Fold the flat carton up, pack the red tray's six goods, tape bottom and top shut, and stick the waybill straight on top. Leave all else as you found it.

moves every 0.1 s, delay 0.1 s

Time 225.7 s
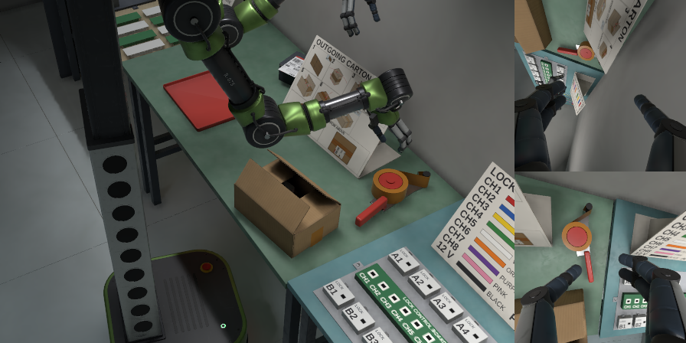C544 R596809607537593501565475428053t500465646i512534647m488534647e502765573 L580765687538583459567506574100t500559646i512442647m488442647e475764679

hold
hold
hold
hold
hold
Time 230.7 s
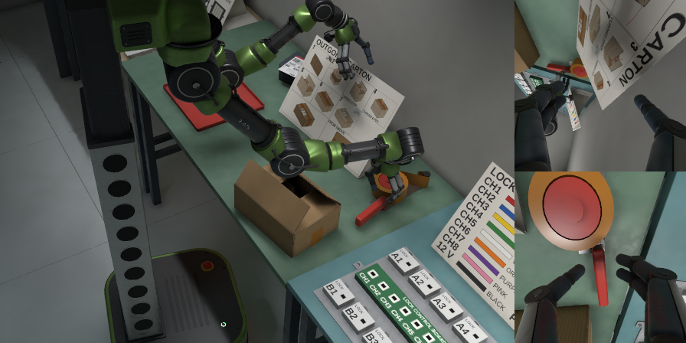C544 R596862607504600498571495429043t500470646i512530647m488529647e523790577 L580803686538583459567505574100t500559646i512442647m488442647e475803680

R498522499t500506500i500494500m500495500
R498513499t500506500i500494500m500495500
Rt500506500i500494500m500495500
Rt500506500i500494500m500495500
Rt500506500i500494500m500495500
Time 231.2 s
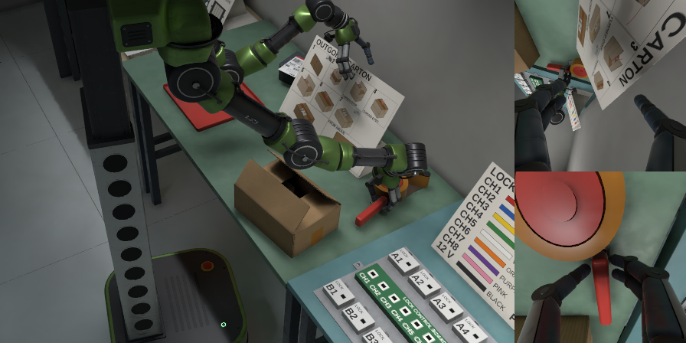C544 R595869606500600500571500429025t500479646i512521647m488522647e527786577 L580803686538583459567505574100t500559646i512442647m488442647e475803680

Rt500506500i500494500m500495500
Rt500501500i500499500m500495500
Rm500495500
Rt500514494i500489496m500491497
Rt500526487i500479491m500483492
Rt500534480i500473487m500476488
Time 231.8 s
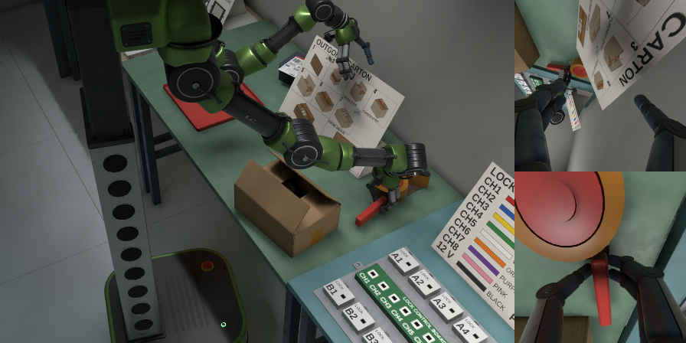C544 R595870606500600500571500429016t500484645i512517647m488517646e527786577 L580803686538583459567505574100t500559646i512442647m488442647e475803680

hold
Rt500531482
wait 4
R498497500
hold
hold
hold
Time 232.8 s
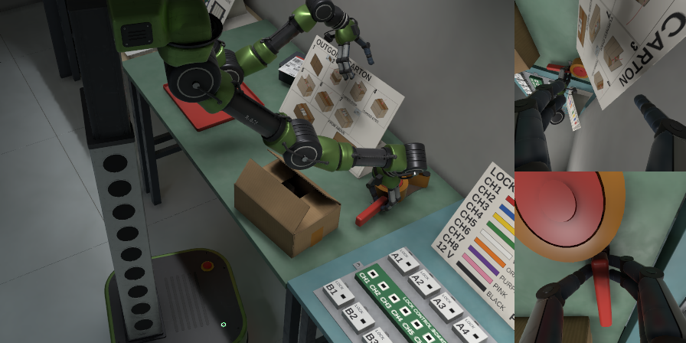C544 R595869606500600500571500429016t500484645i512517647m488517646e527787577 L580803686538583459567505574100t500559646i512442647m488442647e475803680

R505489493490493495500
R511480487480486489500
R516473483472480485500
R517470483469479483500
R519469484468478483500
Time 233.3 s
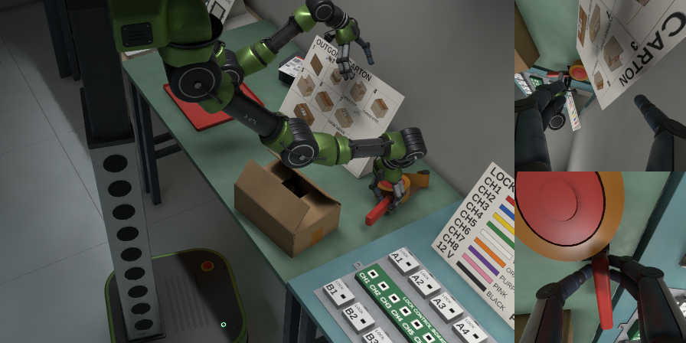C544 R600863601516596476580473447015t500485645i512517647m488517646e524789581 L580803686538583459567505574100t500559646i512442647m488442647e475803680

R519469486468478483500
R519471489468478482500
R518473492468478482500
R518476496468478482500t500530484m500475489
R517479500468477482500
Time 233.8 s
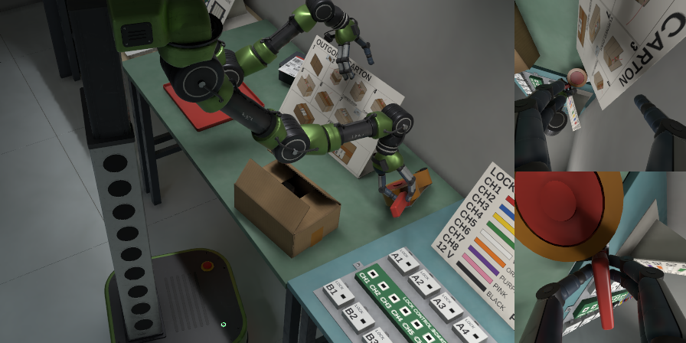C544 R609852596548570447579440493015t500485645i512517647m488517646e517791588 L580803686538583459567505574100t500559646i512442647m488442647e475803680

R515483504467477482500
R513485507467477482500
R512487511468477482500
R510489513468477482500
R508490516468477482500 L499499499
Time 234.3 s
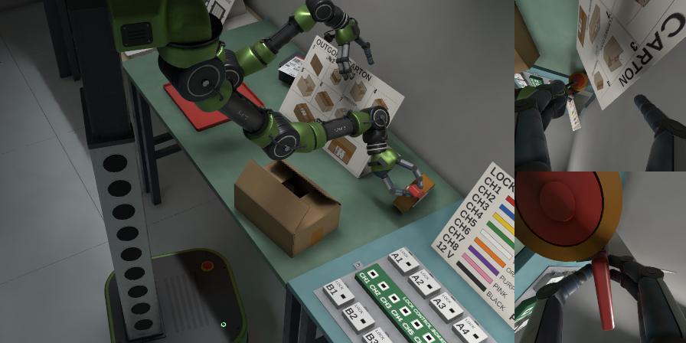C544 R616845598578528444557432546015t500485645i512517647m488517646e511794593 L580803686538583459567505574100t500559646i512442647m488442647e475803680

R505488517470478483500
R503476514478484487500
R500465509487490492500
R499467504
hold
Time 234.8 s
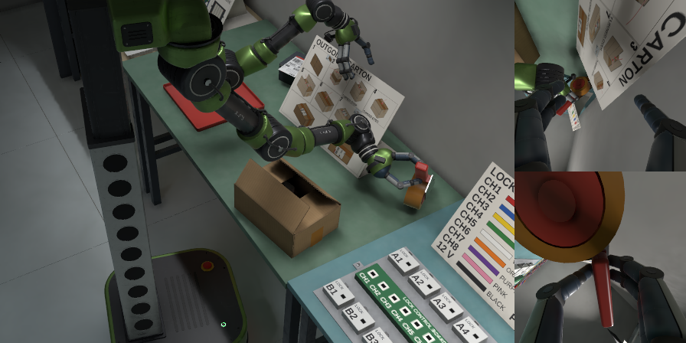C544 R618835604591501458535443574015t500485645i512517647m488517646e506797593 L580803686538583459567505574100t500559646i512442647m488442647e475803679

hold
R499496499
hold
R499498499
R494498492504503502500i500473487m500474487 L499497494501501499500
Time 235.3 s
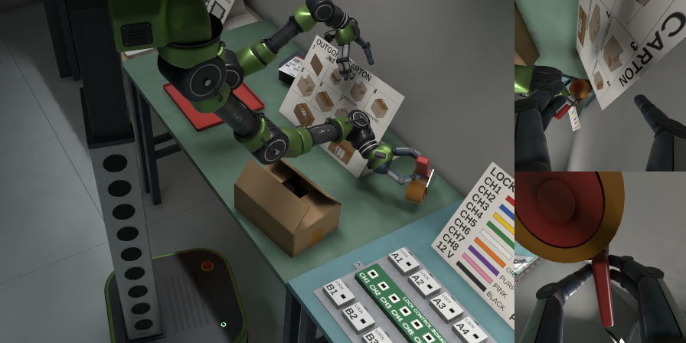C544 R618833604591500458534443575015t500485645i512517647m488517646e505798593 L580803686538583459567505574100t500559646i512442647m488442647e475803680

R485499480511508506500 L499495484502504497500
R476500466518511514500 L499493472503507496500
R470502455524511524500 L499493460504510495500
R472502448525504531500 L498496453503511496500
R481501444524494536500 L497501450502511498500
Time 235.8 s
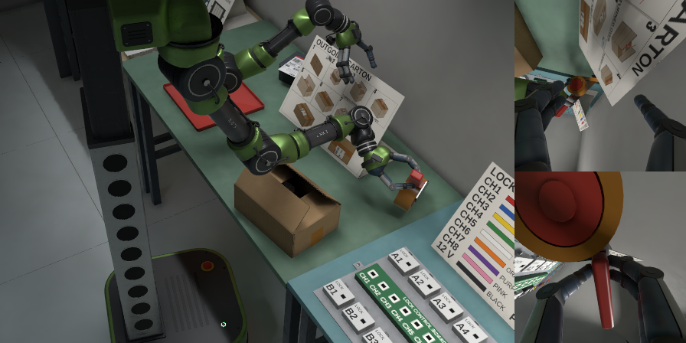C544 R609835588580536453559439553015t500484645i512517647m488517646e498804584 L580801673538582458575499566100t500559646i512442647m488442647e474804676

R492500440520483534500 L496507450500510500500
R502497434516475528500 L496511452499509502500
R506496429512472518500 L495514453498508503500
R509494426509473508500 L495514456498508503500
R509493426506477498500 L494513456498508502500
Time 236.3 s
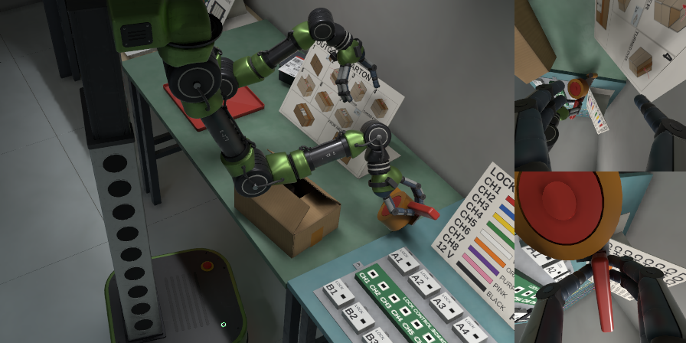C544 R609836564573567487559447561015t500484645i512517647m488517646e495807569 L578806655531583453582501557100t500559646i512442647m488442647e472805670

R509492426505481490500 L494511456499508502500
R508492427505485484500 L494510454499509501500
R507490427507488480500 L494510452499509501500
R505489427508490480500 L494511451499510500500
R502488426508489482500 L494511452499509501500
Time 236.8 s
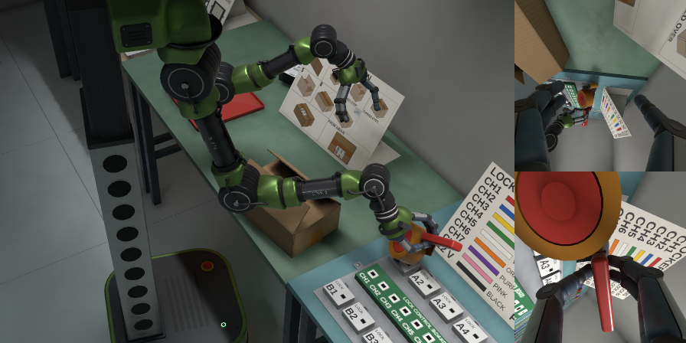C544 R613833534585551510532432566015t500484645i512516647m488517646e488810558 L576811636523583449588504546100t500559646i512442647m488442647e472805665

R498489430506489485500 L494510456499508501500
R495489436503490488500 L494509463499507501500
R494490452501492492500 L495507473499505501500
R495493472
R497495489 L497501495
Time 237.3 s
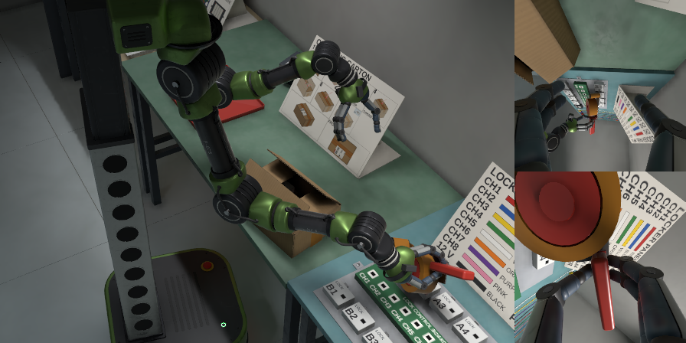C544 R613830511590536525512426566015t500484645i512516647m488517646e489808549 L574815621517583447592506538100t500559646i512442647m488442647e472805661

hold
hold
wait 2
Rt500529485m500475488
hold
R498498502 L498498502
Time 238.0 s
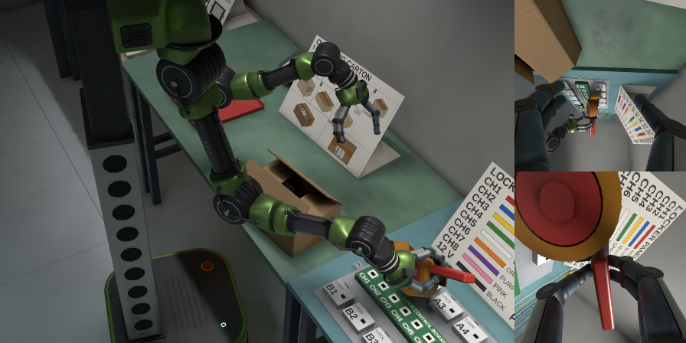C544 R612829510590536525511426566016t500484645i512516647m488517646e489808549 L574815621517583446592506538100t500559646i512442647m488442647e471805661

hold
hold
R499498501
hold
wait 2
B494498504
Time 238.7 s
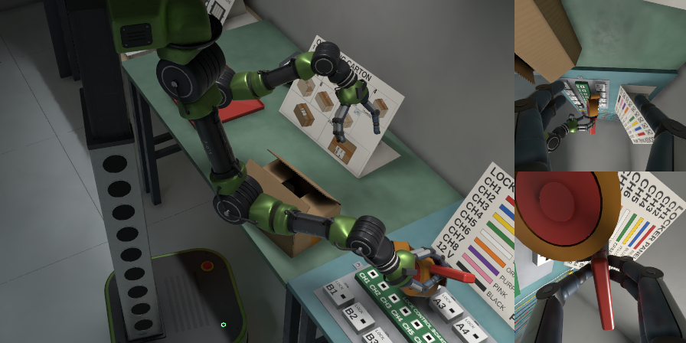C544 R613830510590536525511426566016t500484645i512516647m488517646e489808549 L574814621517583446592506538100t500559646i512442647m488442647e471805661

B484495510
R496497500501500500500 B472491518
R494496498 L494497498 B462487524
B453484530
B446481534
